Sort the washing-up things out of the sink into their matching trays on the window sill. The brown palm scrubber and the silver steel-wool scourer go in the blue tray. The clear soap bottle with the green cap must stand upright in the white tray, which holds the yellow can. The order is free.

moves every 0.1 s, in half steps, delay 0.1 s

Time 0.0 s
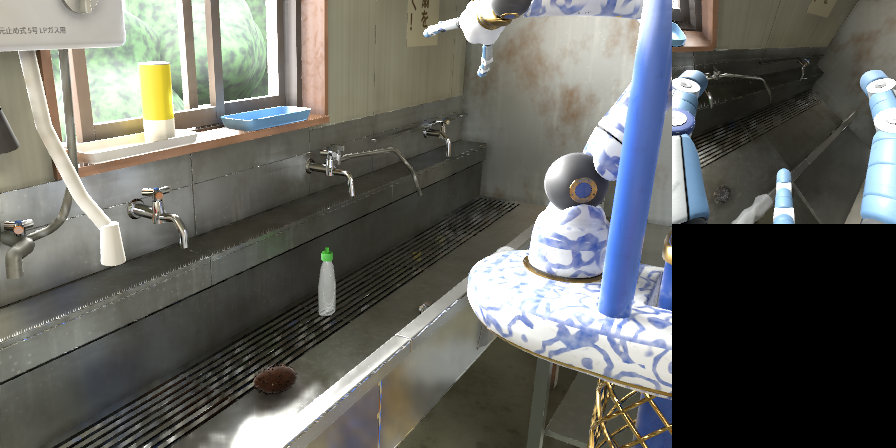C518 R573502599489529595599510509142t500418647i571541647m429541647e660494531

hold
R496520503496502498500t500506500i495497500m505497500
R489550508488506496500t500512500i490494500m510494500
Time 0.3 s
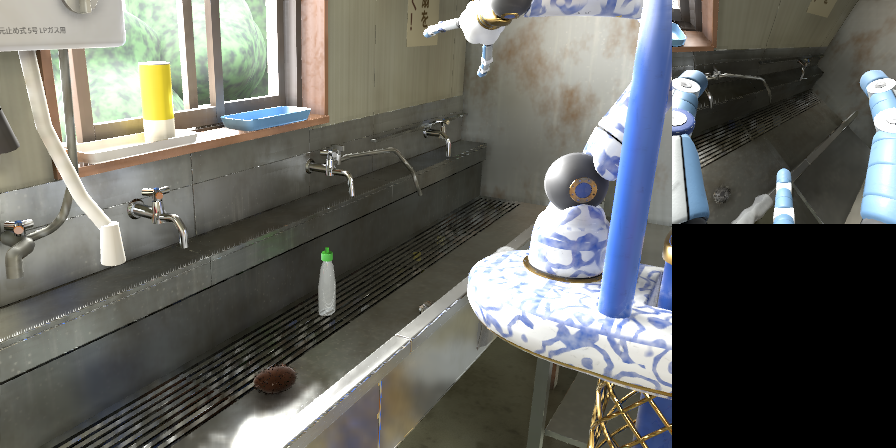C518 R572504599490530595599509508142t500420647i569540647m431540647e660494531

R483576511481510493500t500511500i490494500m510494500
R479592514478512491500t500509499i491495499m509495499
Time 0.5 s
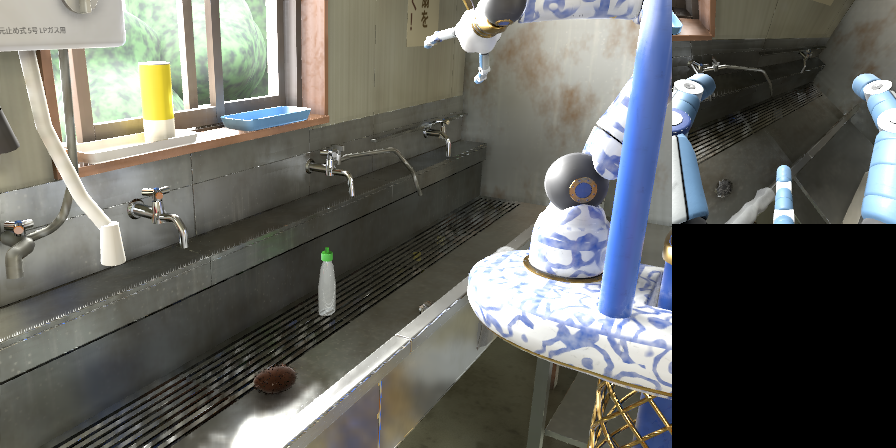C518 R571513601494536593600507504126t500429647i561535647m439535647e655491531

R477600515476514490500t500506500i491495500m509495500
R477604515477514488500t500505500i490495500m510495500
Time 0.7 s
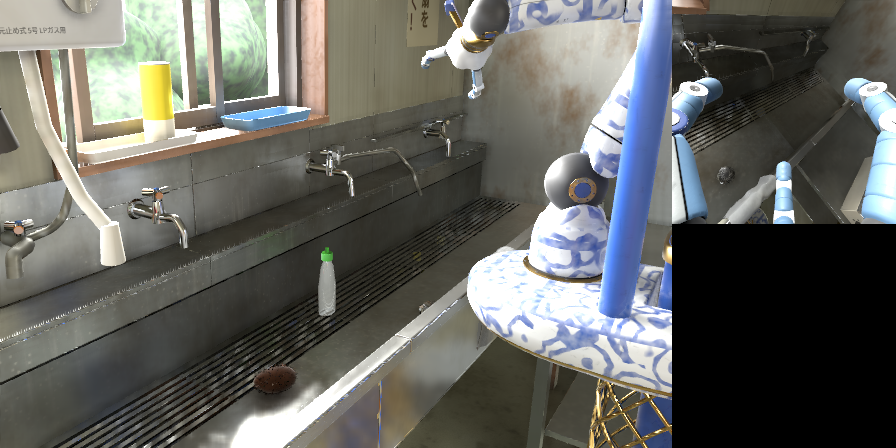C518 R568524602500544590600504498115t500433647i556533647m444532647e648488532

R478604516479514489500t500506500i491495500m509495500
R479602514478514491500t500507500i496498500m504498500
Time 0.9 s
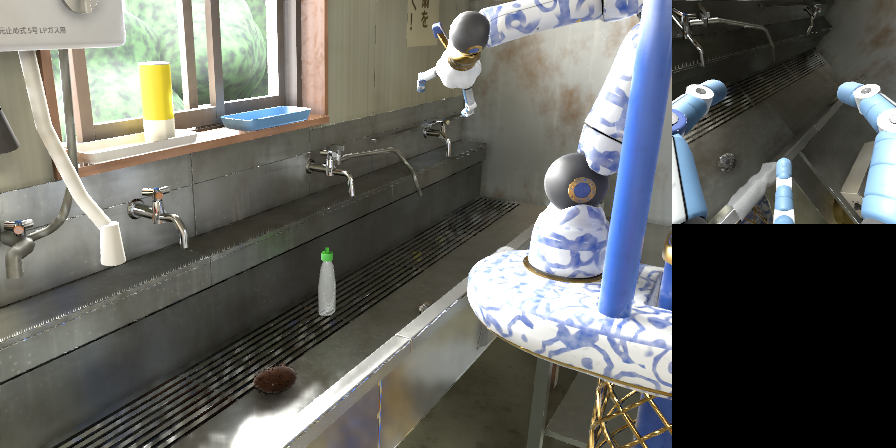C518 R566536604507551586600499492104t500437647i550529647m450529647e639485533

R480604512477514493500t500508500i497498500m503498500
R482604513477512493500t500499500i495497500m505497500
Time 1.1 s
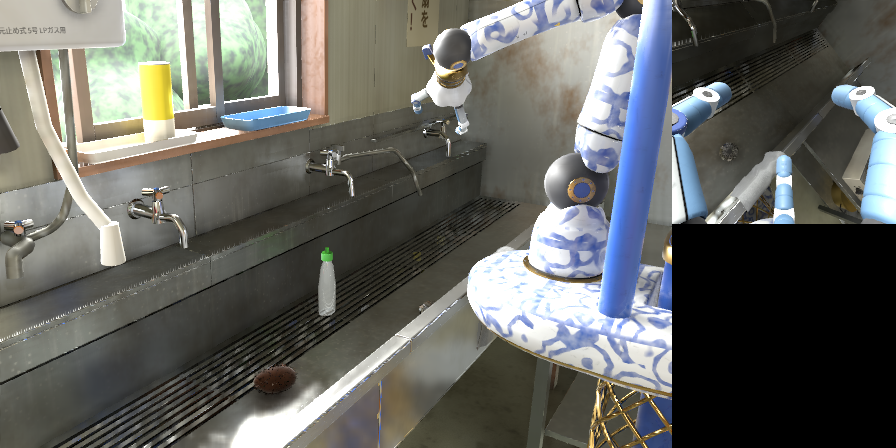C518 R564548605514558580599495487099t500441647i549528647m451528647e629483535

R483602511479512493500t500508500i482489498m518489498
R486604509480512494500t500501500i500500499m500500499
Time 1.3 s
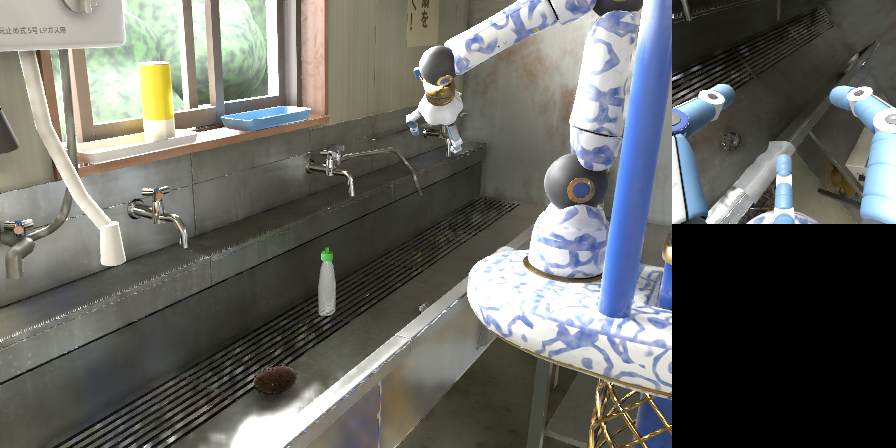C518 R562559607519564575598491482089t500442647i543525647m457525647e619482537

R487604507479510496500t500507500i498498500m502498500
R489604508479508498500t500499500i509505501m491505501
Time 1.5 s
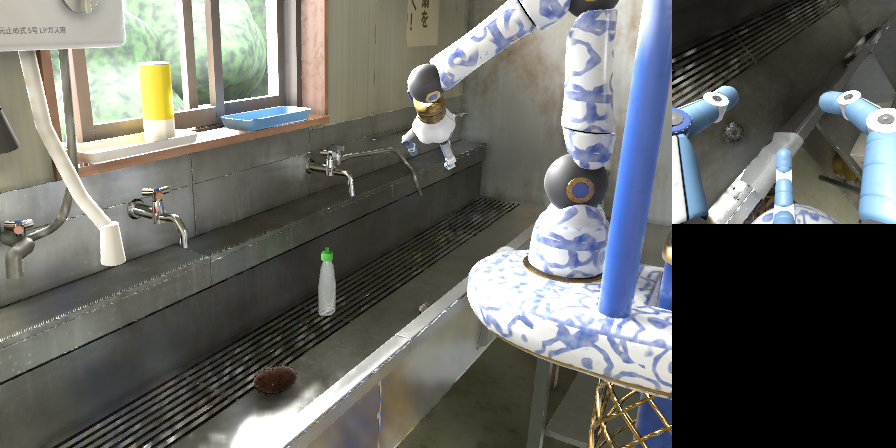C518 R561571607524568569597487479085t500445647i542524646m458524646e609482539

R492604507480508499500
R493606505481508502500t500498500
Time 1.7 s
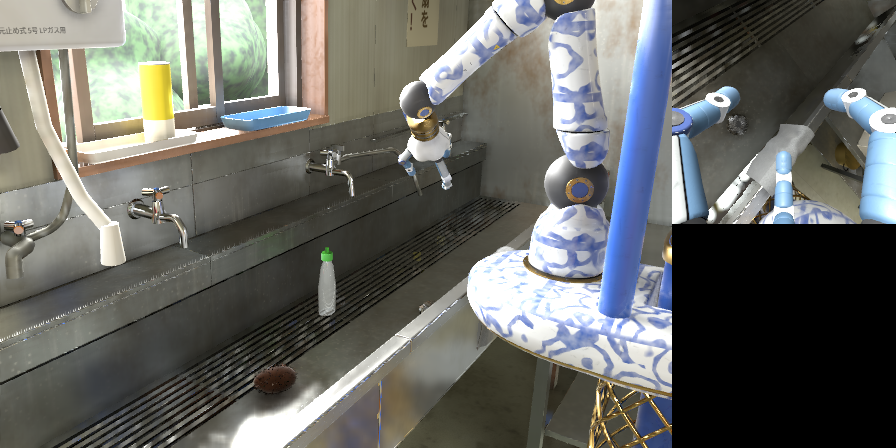C518 R560583608527573563596485477091t500445647i546526647m454526647e599484542

R495606502480506503500
R497604501480504503500
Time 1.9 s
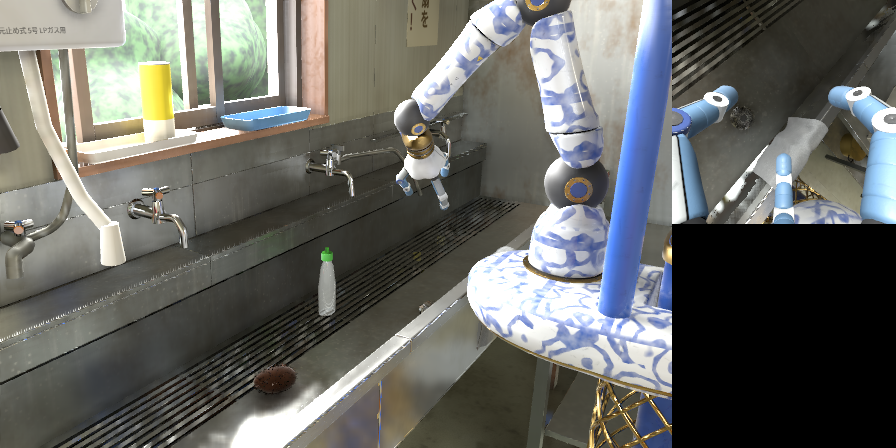C518 R560595608528578557595484475093t500445647i547527647m453527647e590487545

R500604500481506506500
R501606498482506509500e432536528
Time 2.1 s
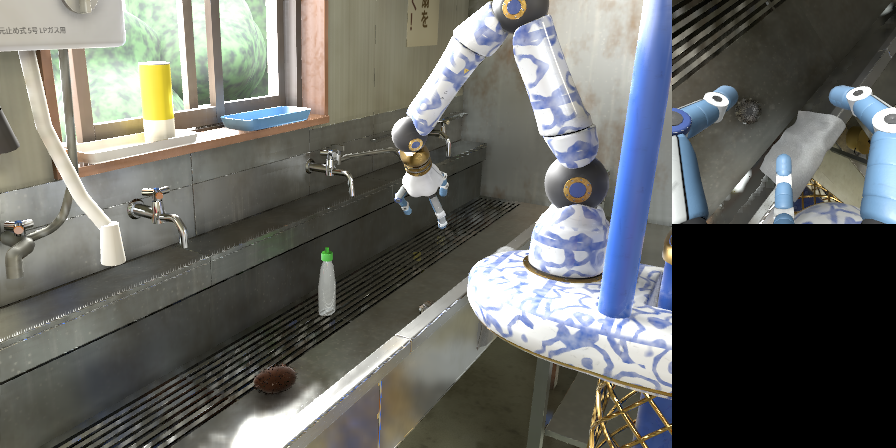C518 R560607608528582550595484474094t500445647i547527647m453527647e582490549

R505606496481504511500
R507604495483502511500
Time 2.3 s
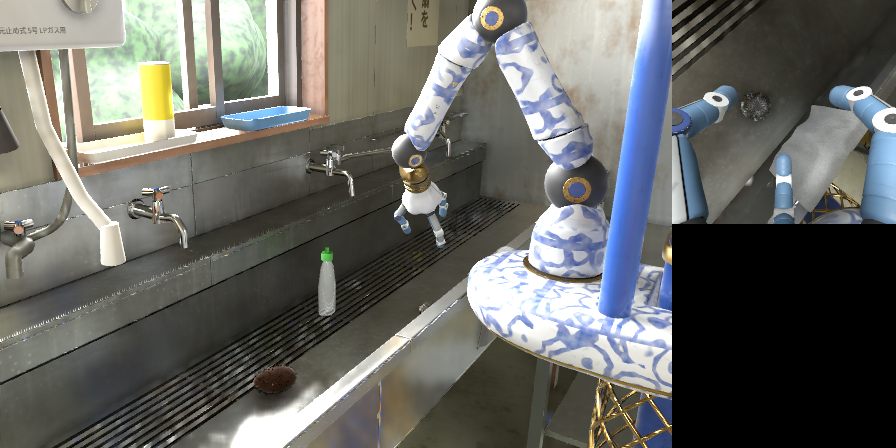C518 R560620607526586544595485473094t500445647i547527647m453527647e575495553

R509604496484500514500
R511602492484500514500
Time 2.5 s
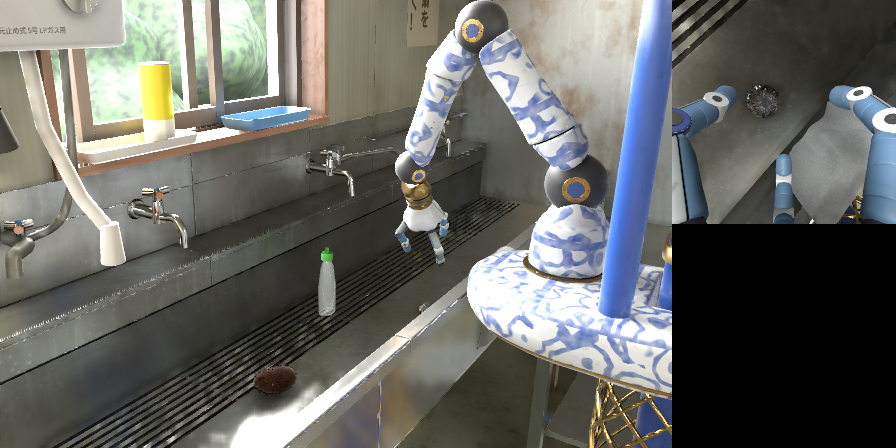C518 R561631607522589539596488473094t500445647i547527647m453527647e568501557

R512592490484502514500
R511578492486502513500
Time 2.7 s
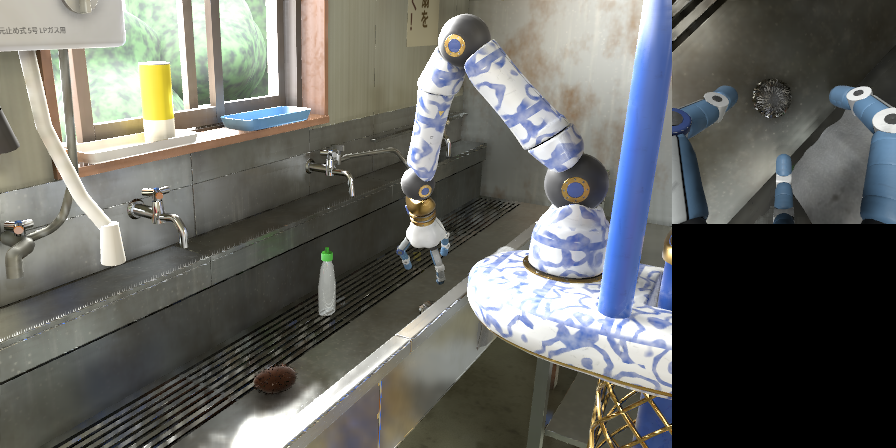C518 R562644605517593532596492473094t500445647i547527647m453527647e562507560

R507550495493500510500
R503518499497500505500
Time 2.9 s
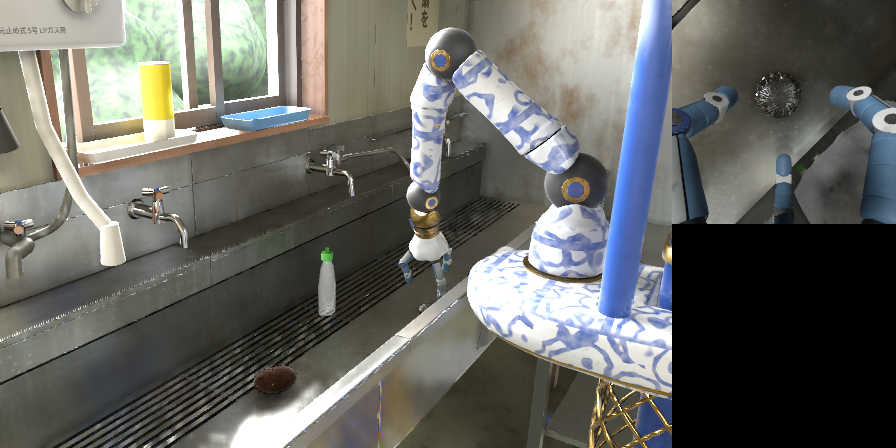C518 R563649605515594530596493473094t500445647i547527647m453527647e557512560

R500502500
hold
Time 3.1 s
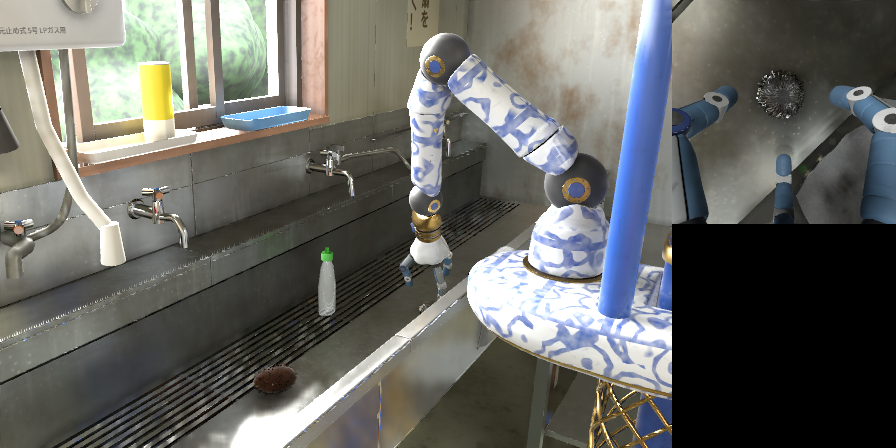C518 R563649605514595529596494473094t500445647i547527647m453527647e557512560

hold
R503514504500498500500
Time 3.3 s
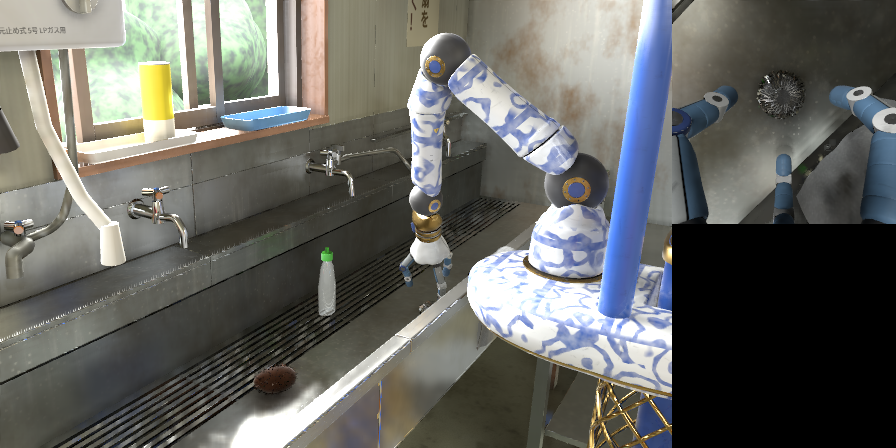C518 R562649605514595529596494473094t500445647i547527647m453527647e556512560

R504538509
R504554513
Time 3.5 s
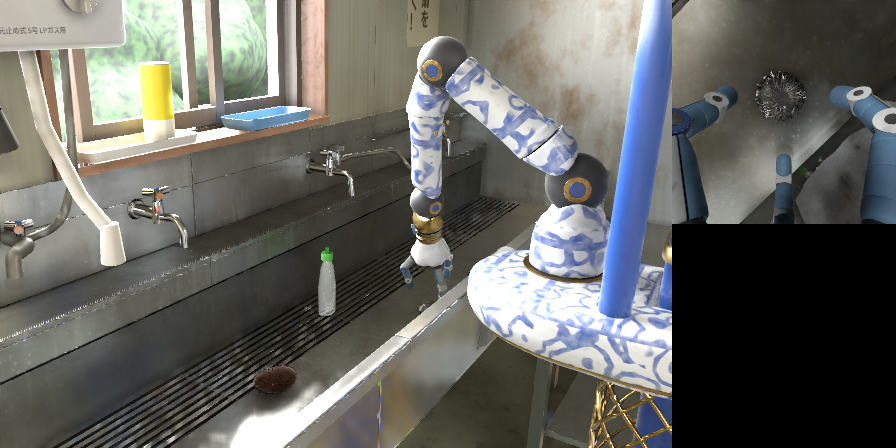C518 R563653605514595529596494474094t500445647i547527647m453527647e552517559

R508562515t500501500
R506558514t500505500i496498500m504498500
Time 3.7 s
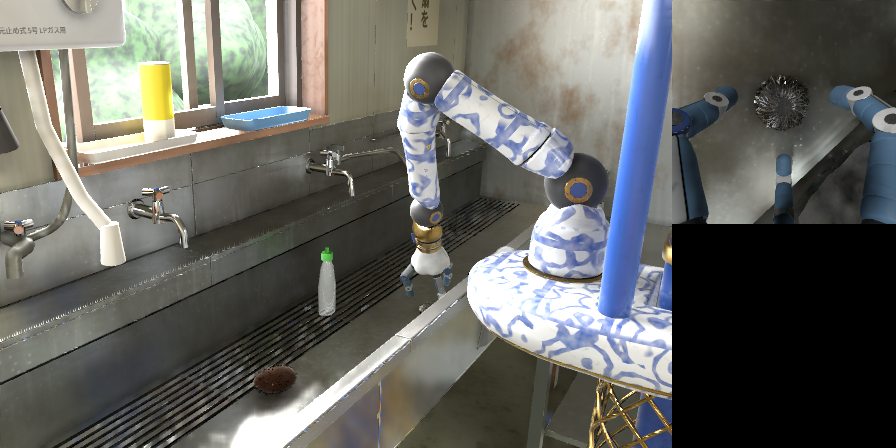C518 R564660607514595529596494473094t500445647i547527647m453527647e546526557

R503544511502498501500e467560490
R504526506e481536493
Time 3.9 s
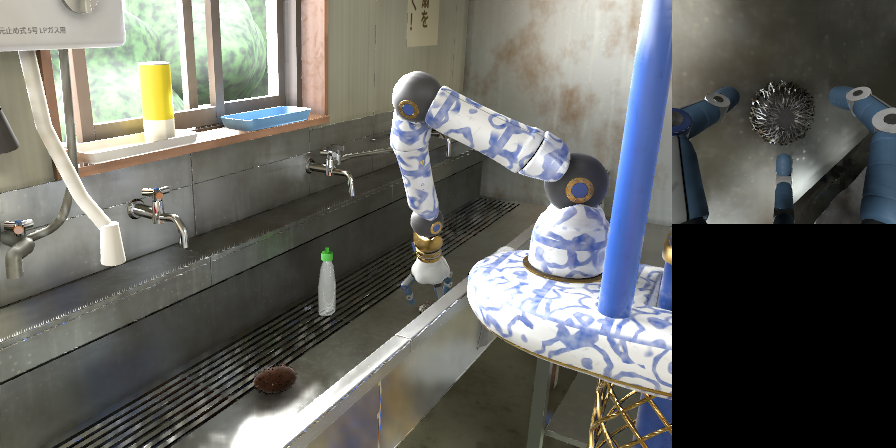C518 R565665608514595529596494474088t500448647i545526647m455526647e542533557

Re492516494
Rt500505499i493496499m507496499
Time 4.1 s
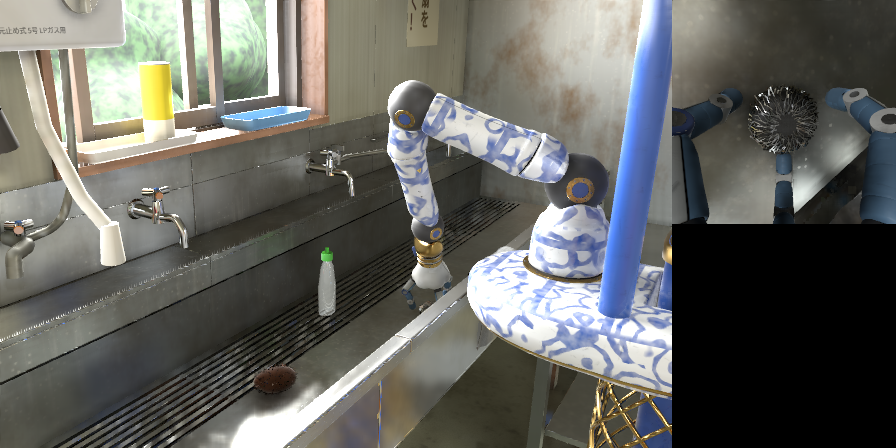C518 R565667609513595530596494474085t500449647i544525647m456525647e541535556

Rt500501500i498499500m502499500
hold
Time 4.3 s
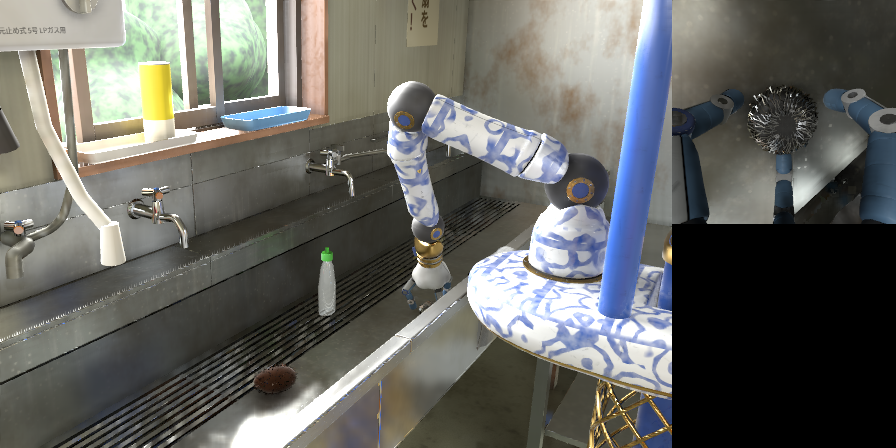C518 R565667609513594530596494474078t500452646i540523647m460523647e541535556

R500502500t500504500i497498500m503498500
Ri496498500m504498500
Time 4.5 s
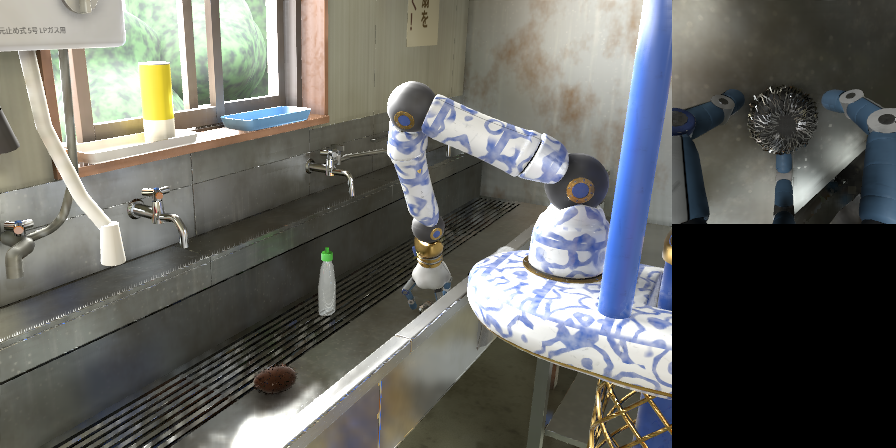C518 R565667609513594530596494474079t500452647i541523647m459523647e541535556

R498502499t500505500i496498500m504498500
Rt500505500i496498500m504498500
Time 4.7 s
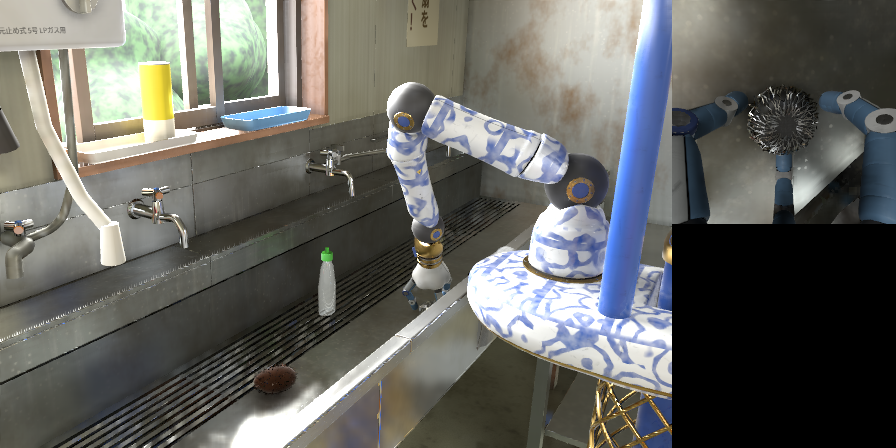C518 R565667609513594530596494474072t500456647i538522647m462522647e541535556

R500502500t500505500i495497500m505497500
Rt500505500
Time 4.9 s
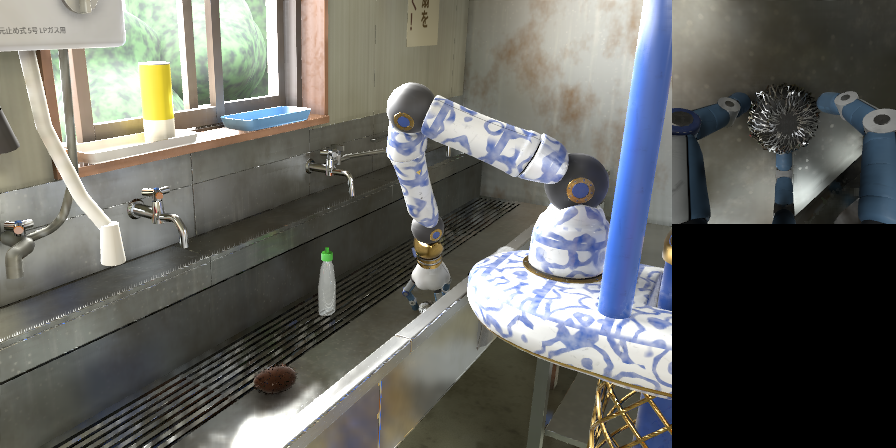C518 R565667609513594530596494474066t500459647i536521647m464521647e541535556

R500502500t500505500i495497500m505497500
Rt500502499i497498499m503498499
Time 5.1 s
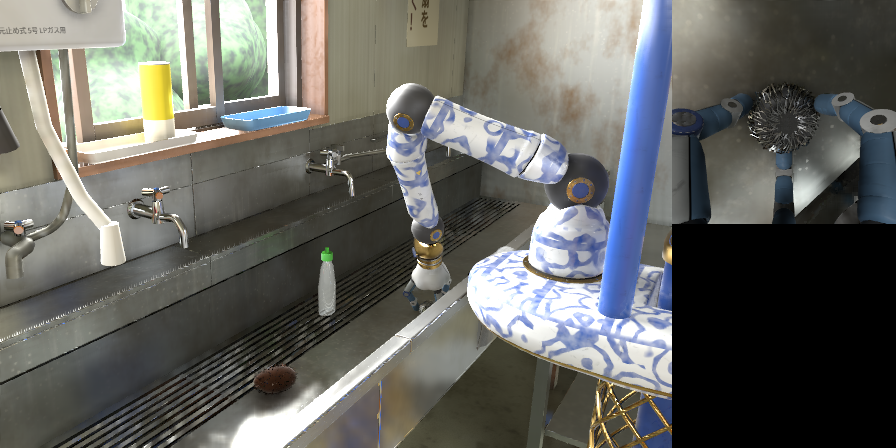C518 R565667609513594530596495474064t500460647i534520647m466520647e541536556

Rt500505499i493496498m507496498
Rt500508498i488493497m511493497
R501490498t500509498i488493497m512493497
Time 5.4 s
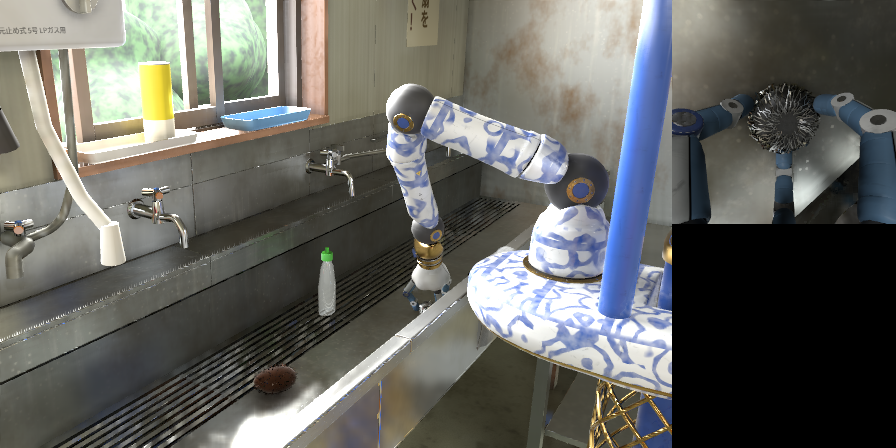C518 R565668609513594530596495474062t500461646i534519646m466519646e541536556

R499476497m511494497
R500460496t500509498
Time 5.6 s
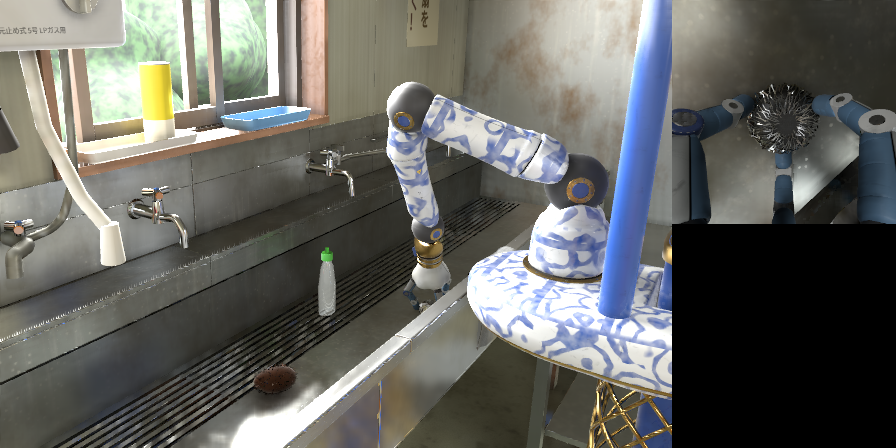C518 R565665608513594530596495474061t500461646i533519646m467519646e542533556

R498444495i490494497
R499434493
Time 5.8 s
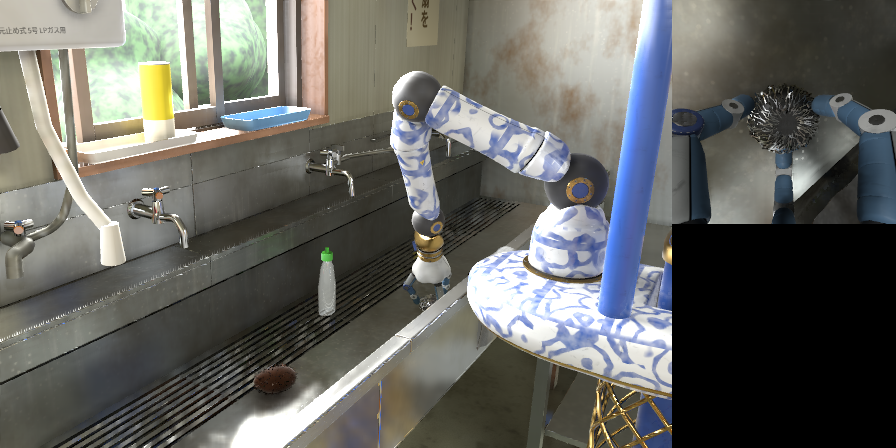C518 R564659608513594530596495474060t500461646i533519646m467519646e546525556

R499432493498500499500
R499450497
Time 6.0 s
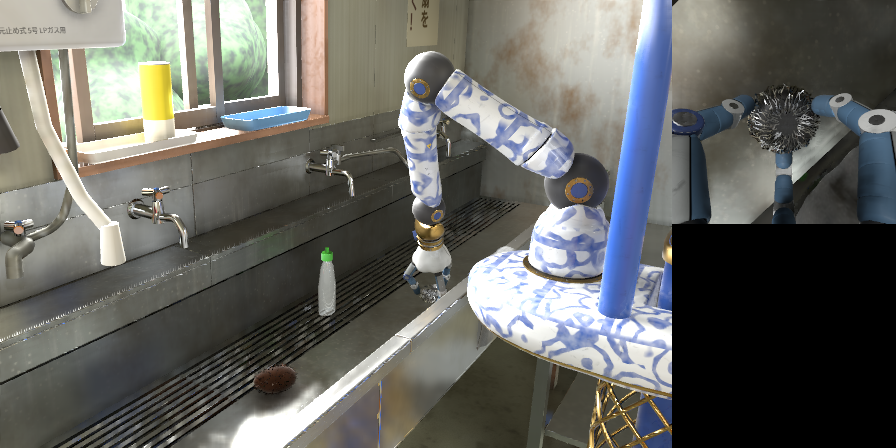C518 R564651607513595530597495474060t500461646i532519646m468518646e553516559

R500478500
hold
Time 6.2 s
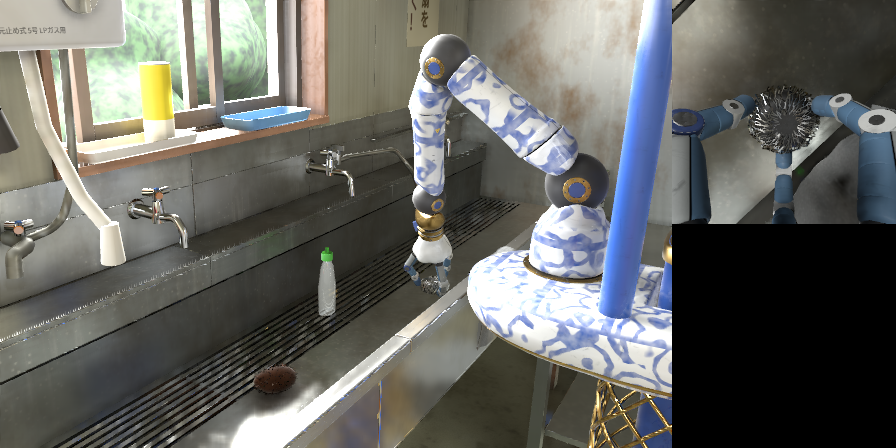C518 R564649607513595530597494474059t500461646i532519646m468518646e557512561

hold
hold
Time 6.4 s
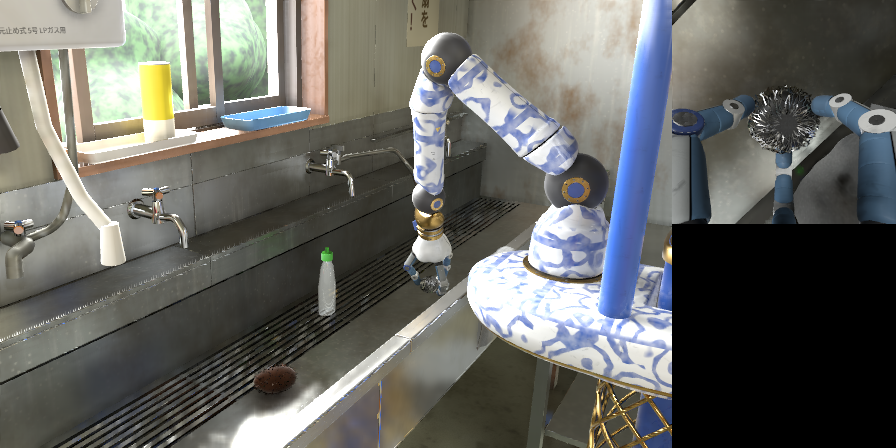C518 R564649607513595530596494474059t500462646i532519646m469518646e557512561

hold
R483476511502490501500
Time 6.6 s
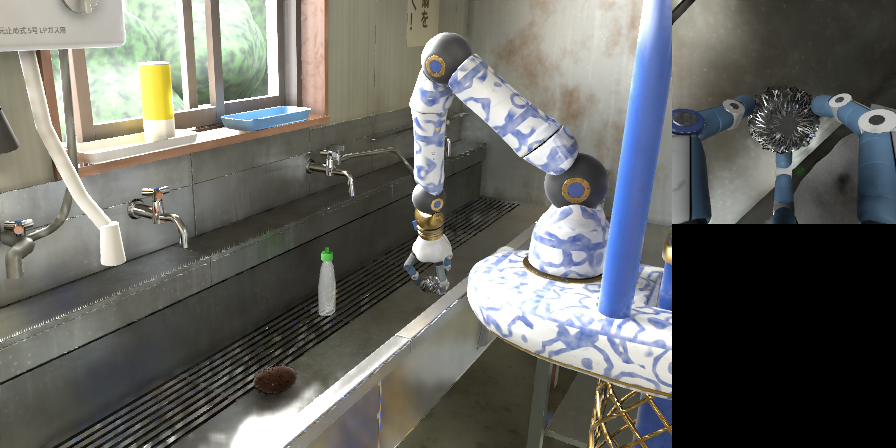C518 R564649607513595530596494474058t500462646i532518646m469518646e557512561

R468448524501480503500i491494497m507496498
R459428535503474504500
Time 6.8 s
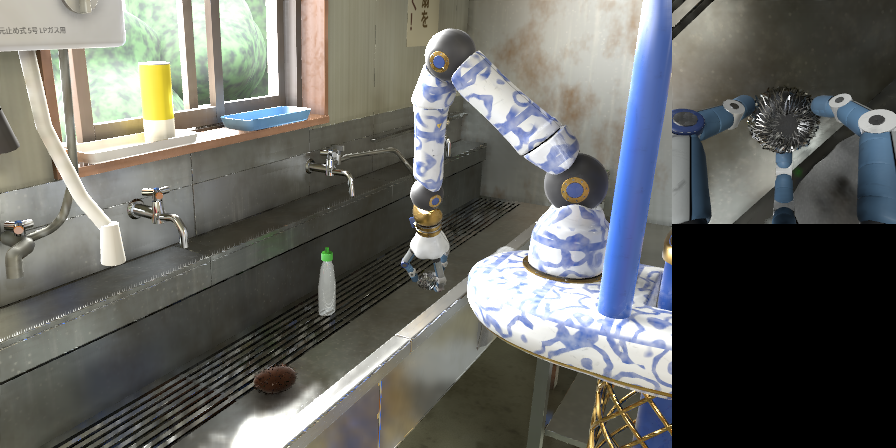C518 R560643609510594531598495482058t500462646i532518646m469518646e564507564

R454418542504470502500
R449414541505468503500
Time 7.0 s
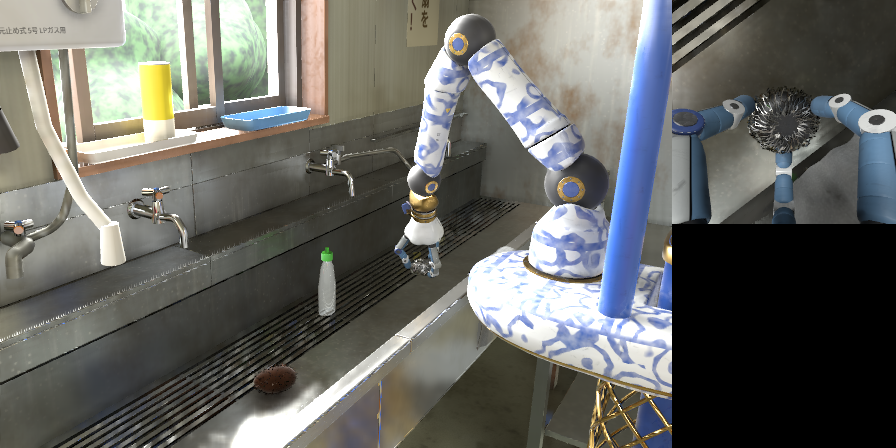C518 R555634614506594534600496493058t500462646i532518646m469518645e574501567

R449414541505466503500
R448414541506466501500i492493498m507496499
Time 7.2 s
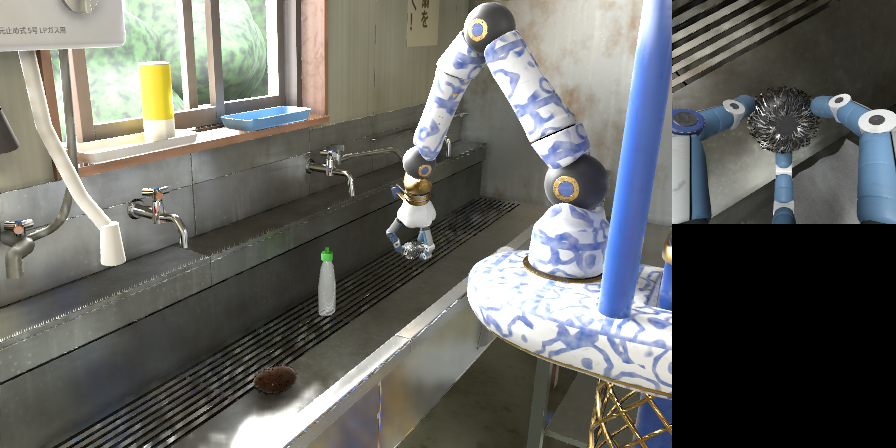C518 R549625619500593536600497506057t500462646i531518646m469518645e582497568

R449414543508468502500
R449416543508468502500
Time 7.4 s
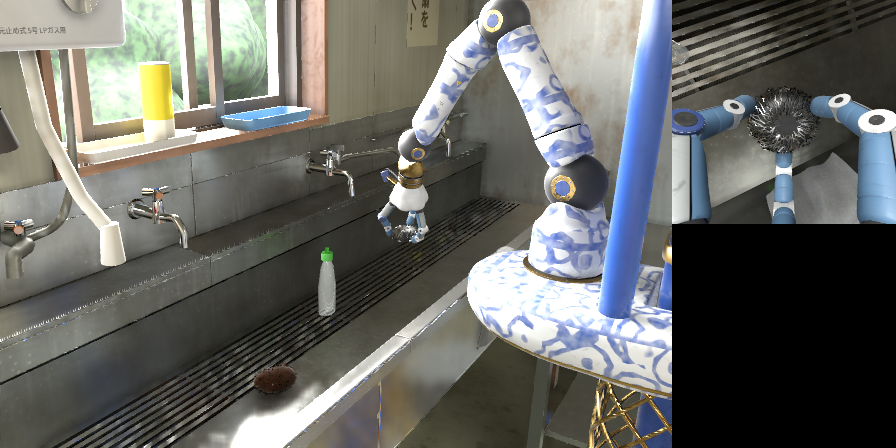C518 R543615623496592539598497518057t500462646i532518646m469517646e587494568

R447416542509468500500
R447414542511468501500
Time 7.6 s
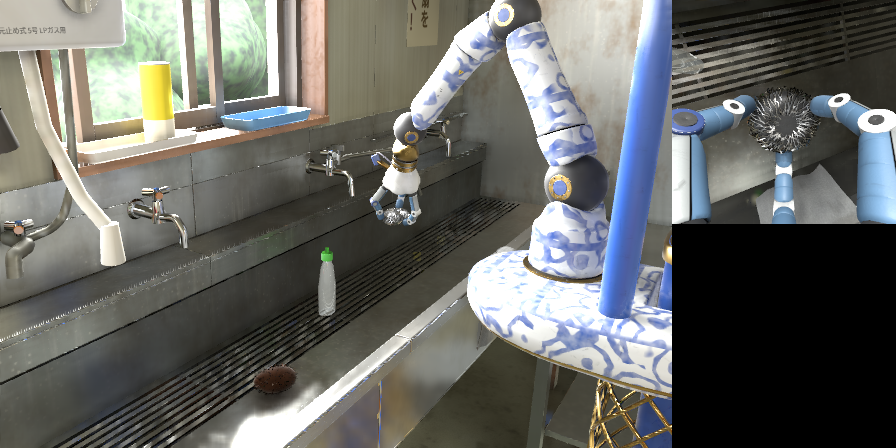C518 R537606628491591541596497529057t500462646i532518646m470517646e591493568

R446414540511468501500
R446416540511468501500
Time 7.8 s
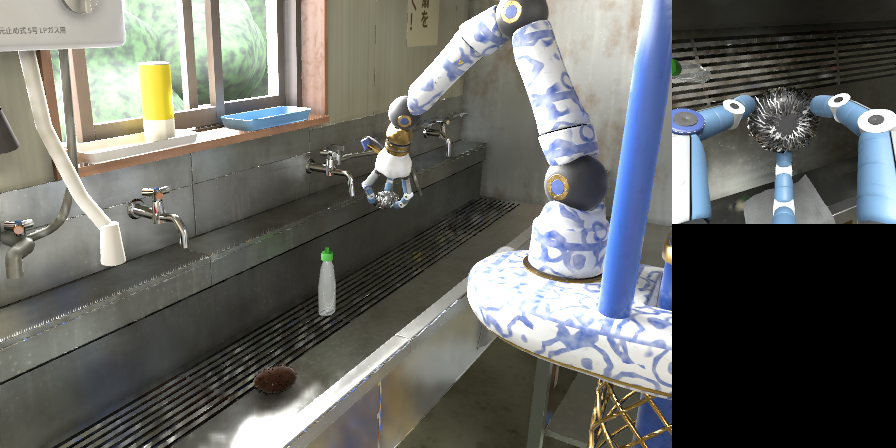C518 R531596633486589543591495540057t500462646i532518646m470517646e594492568

R445416541513468502500
R443416540515468501500
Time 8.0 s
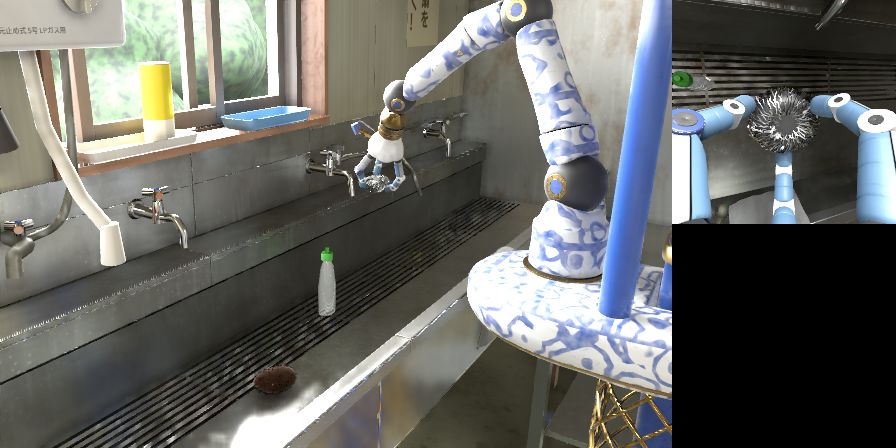C518 R525587637480587545586494551057t500462646i532518646m470517646e596491568

R444416539515470501500
R443418536515470501500
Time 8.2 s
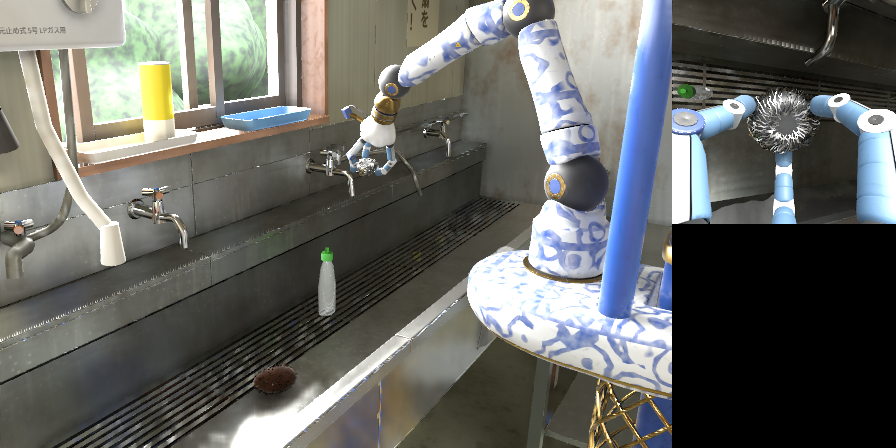C518 R519577642475585547579490560056t500462646i532517646m470517646e596492570

R442418538515470501500e495506513
R441418537517470502500t500508498i493493498m505496499
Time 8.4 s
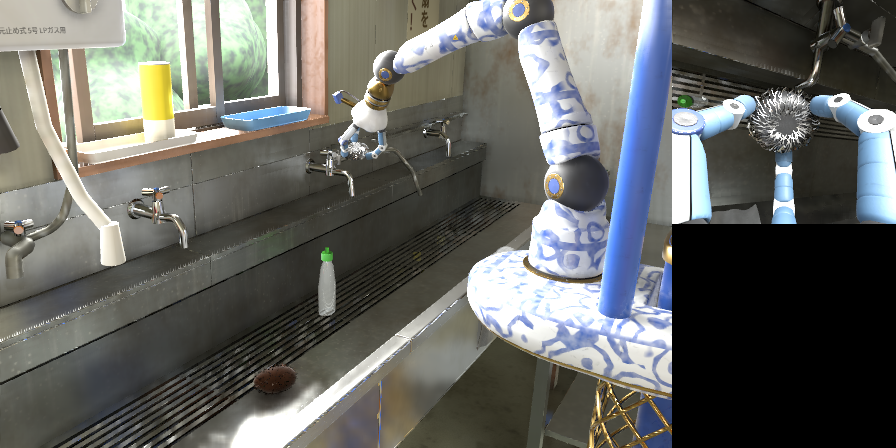C518 R513568646469582548572487568056t500462646i531517646m470517646e596493571

R436418532517470502500
R436418532519470503500
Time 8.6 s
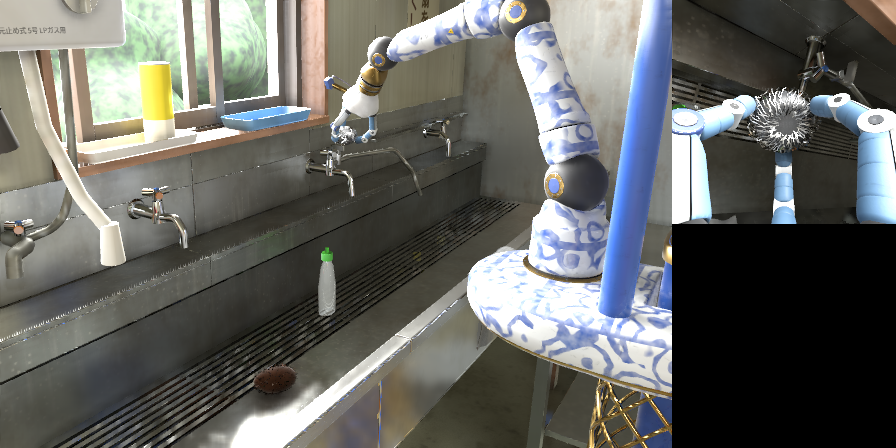C518 R506559650463579549564483575056t500462646i532517646m470517646e595494574

R434420531519470503500
R433422531521472504500
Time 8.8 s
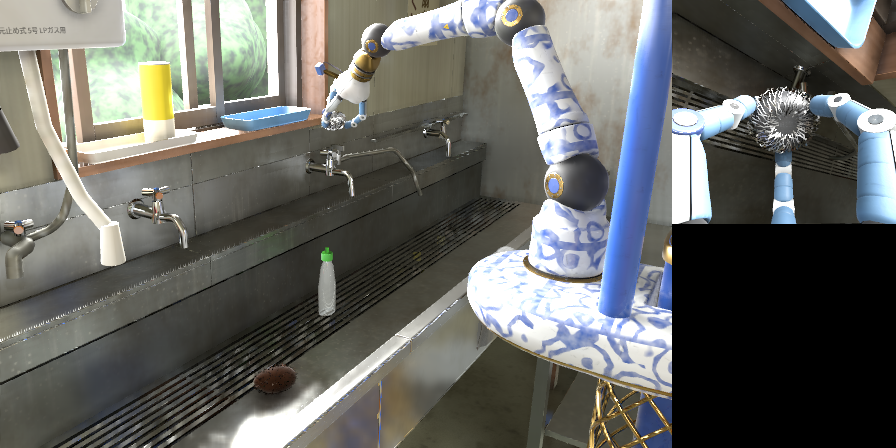C518 R498550653457575550555478580056t500462646i532517646m470516646e593497577

R427428532521472504500
R421438536521472504500
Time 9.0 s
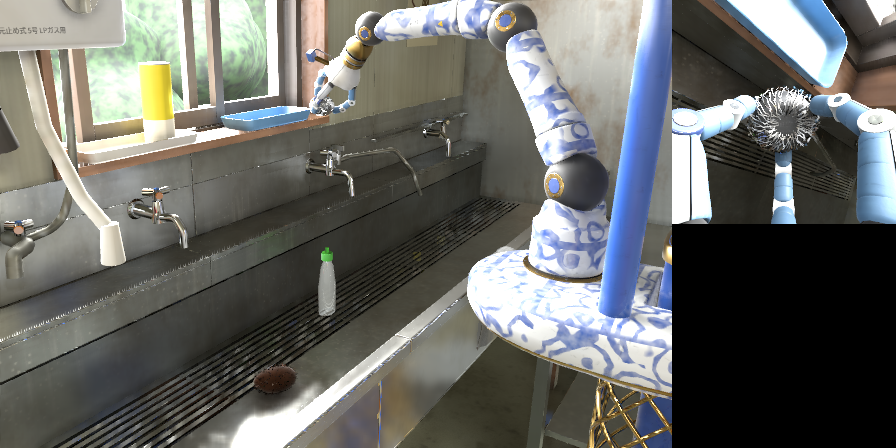C518 R490541657451571551547472584056t500462646i532517646m470516646e590501581

R416454540521476504500
R423476537519482503500
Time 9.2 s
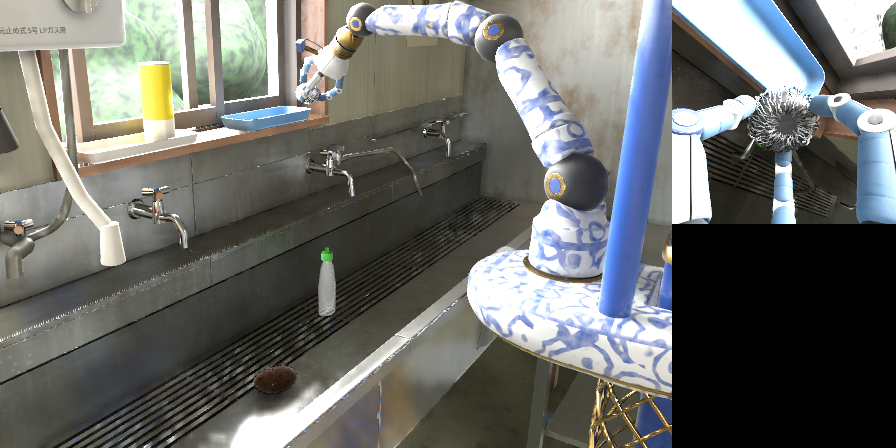C518 R482536662446567551539467586056t500462646i532517646m470516646e583507586

R435494530514486503500
R462502517
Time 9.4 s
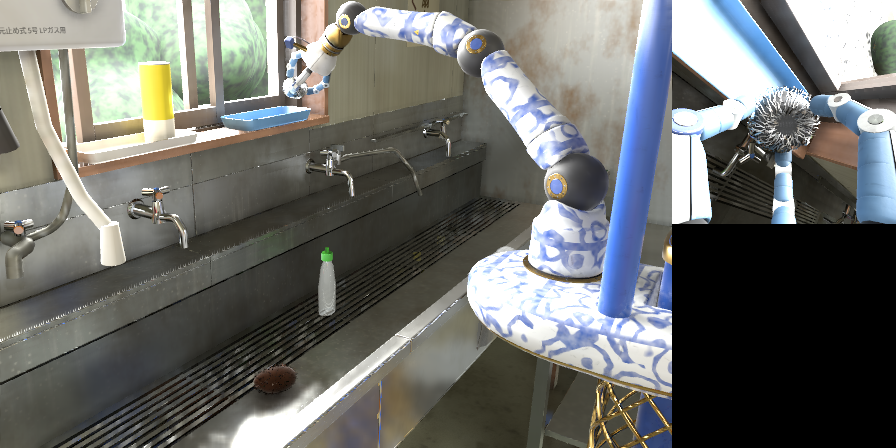C518 R475535665443564551535463586056t500462646i532517646m470516646e576515589

R487502507504498502500
hold
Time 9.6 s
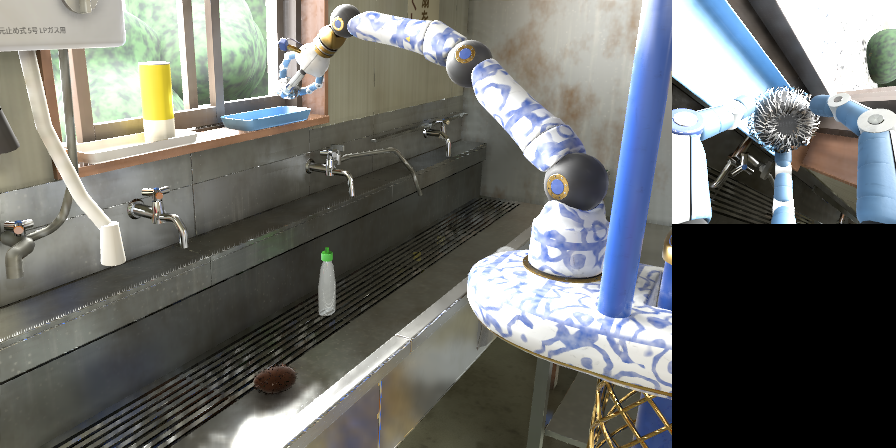C518 R473535666442564551534462586056t500462646i532517646m470516646e574517589

hold
R490514506502500501500
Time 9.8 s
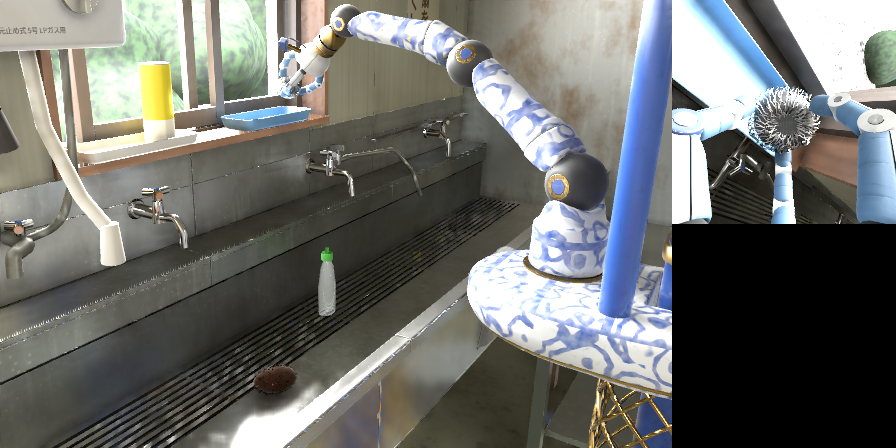C518 R473536666442563552534461586056t500462646i532517646m470516646e574516589

R480528512
R474540516t500509498i493492498m504497499
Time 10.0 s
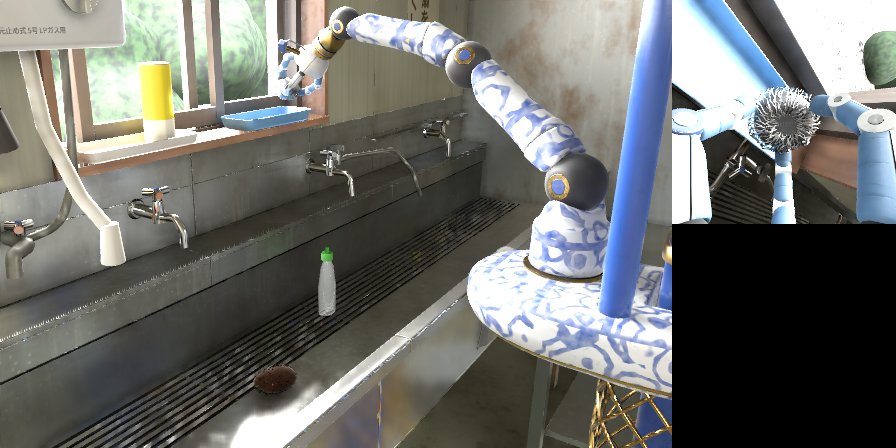C518 R470539668442563552534461586056t500462646i532517646m470516646e572519590

R474544516
R480536512
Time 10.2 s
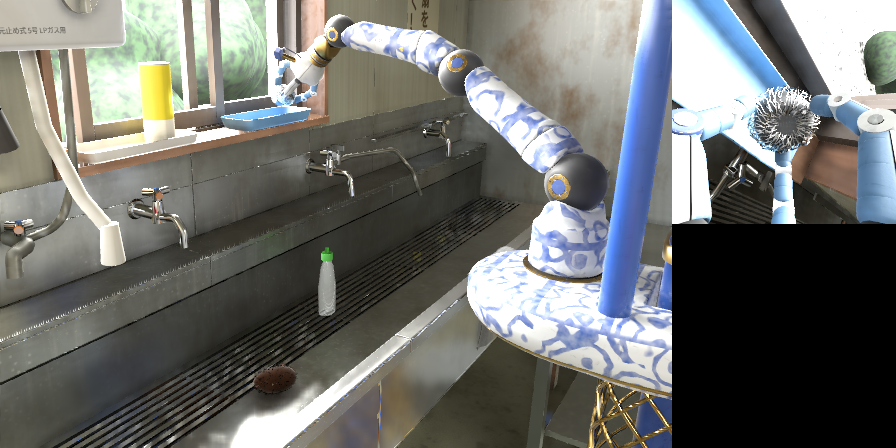C518 R468543669442563552534461586056t500462646i532517646m470516646e569523591

R485526508t500507498i494495498m503498499
R494514504t500502500i498498500m501499500
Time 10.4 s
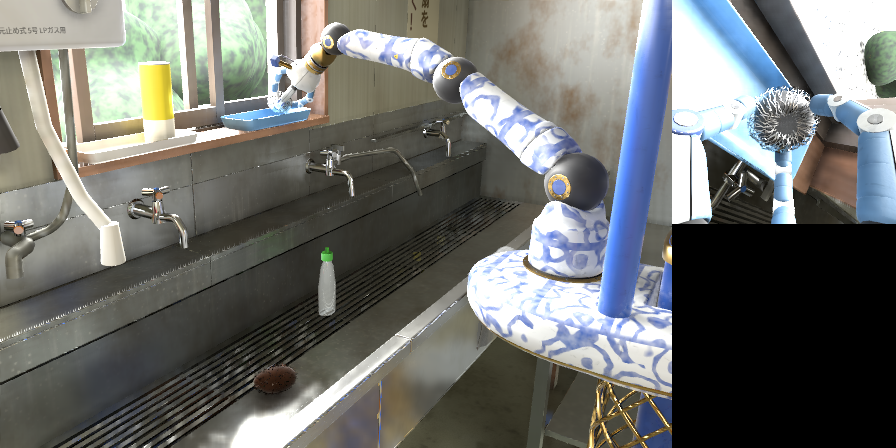C518 R467546670442563552534461586056t500462646i532517646m470516646e567526591

Rt500499500i500501500m499500500
Rt500498500i501501500m499501500
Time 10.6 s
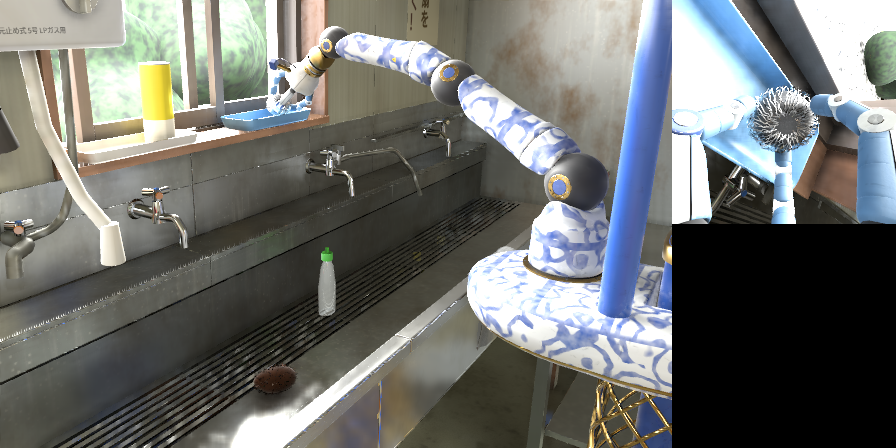C518 R466547671442563552534461585058t500461646i533517646m469517646e567526591

Rt500498500i502501500m498501500
Rt500498500i502501500m498501500
